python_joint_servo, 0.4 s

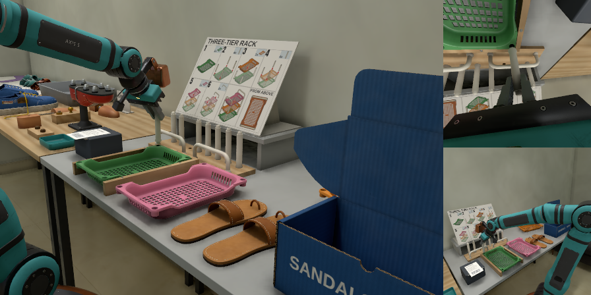R joints -32 -21 128 2 34 -1, 492 269 919, 53 34 -77, -53 85 1, 16. Base. Camera 91 -925 1195, 44 85 -29, 89 -46 1
arm.servo_j([-0.552, -0.368, 2.238, 0.027, 0.585, -0.018])
arm.gripper.move(0.016)
base.move(0.000, 0.000, 0.000)

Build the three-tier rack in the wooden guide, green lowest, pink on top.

arm.servo_j([-0.551, -0.359, 2.255, 0.033, 0.571, -0.023])
arm.gripper.move(0.000)
